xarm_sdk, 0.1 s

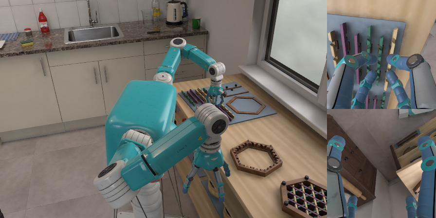R 304 -444 345, 0 0 -100, 83 56 0, 126, tips 0 -73 123, 72 0 123, 0 72 123, -72 0 123. L 333 397 125, 1 0 -100, -19 -98 0, 26, tips 0 20 123, 19 0 123, 0 -19 123, -19 0 123. Base. Camera 293 -1094 974, -15 85 -51, 99 15 -3
right.set_servo_cartesian([303.8, -443.6, 344.9, -179.9, -0.1, 124.3])
right.set_gripper_position(850)
right.move_thumb(0.0, -72.6, 123.2)
right.move_index(72.4, 0.0, 123.3)
right.move_middle(0.0, 72.4, 123.3)
right.move_ring(-72.4, 0.0, 123.3)
left.set_servo_cartesian([333.1, 397.5, 125.5, -179.9, -0.3, -10.9])
left.set_gripper_position(173)
left.move_thumb(0.0, 19.8, 123.0)
left.move_index(19.3, 0.0, 123.2)
left.move_middle(0.0, -19.3, 123.2)
left.move_ring(-19.3, 0.0, 123.2)
base.move(0.0, 0.0, 0.0)

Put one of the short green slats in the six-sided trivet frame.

right.set_servo_cartesian([302.4, -444.5, 344.7, -179.9, -0.1, 124.3])
right.move_thumb(0.0, -72.5, 123.2)
right.move_middle(0.0, 72.3, 123.3)
left.set_servo_cartesian([319.1, 427.2, 95.2, -179.9, -0.3, -14.4])
left.set_gripper_position(176)
left.move_thumb(0.0, 19.9, 123.0)
left.move_index(19.6, 0.0, 123.5)
left.move_middle(0.0, -19.6, 123.5)
left.move_ring(-19.6, 0.0, 123.5)
